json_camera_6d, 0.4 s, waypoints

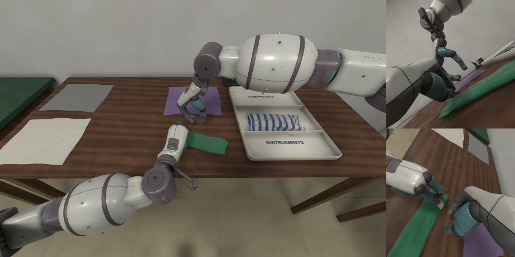R 16 -43 633, 34 66 67, -88 -4 48, 30, tips 21 33 153, 29 83 155, 6 83 154. L -45 18 618, 5 -14 99, -14 98 15, 0, tips 20 -50 154, 29 -65 156, 7 -56 151. Base. Head 0 49. Camera 1323, 0 -66 -75
{"right": {"position": [0.016, -0.043, 0.633], "rotation": [-0.340, 0.748, -0.570, -0.878, -0.036, 0.477], "gripper": 0.030, "thumb": [0.021, 0.033, 0.153], "index": [0.029, 0.083, 0.155], "middle": [0.006, 0.083, 0.154]}, "left": {"position": [-0.045, 0.018, 0.618], "rotation": [0.989, 0.144, -0.026, -0.138, 0.979, 0.150], "gripper": 0.000, "thumb": [0.020, -0.050, 0.154], "index": [0.029, -0.065, 0.156], "middle": [0.007, -0.056, 0.151]}, "base": [0.000, 0.000, 0.000], "head": [0.003, 0.849]}

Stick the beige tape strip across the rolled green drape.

{"right": {"position": [0.002, -0.030, 0.633], "rotation": [-0.340, 0.748, -0.570, -0.878, -0.036, 0.478], "gripper": 0.030, "thumb": [0.021, 0.033, 0.153], "index": [0.029, 0.083, 0.155], "middle": [0.006, 0.084, 0.155]}, "left": {"position": [-0.045, 0.019, 0.619], "rotation": [0.989, 0.143, -0.027, -0.137, 0.979, 0.150], "gripper": 0.000, "thumb": [0.025, -0.083, 0.140], "index": [0.028, -0.040, 0.145], "middle": [0.007, -0.053, 0.149]}, "base": [0.000, 0.000, 0.000], "head": [0.004, 0.848]}
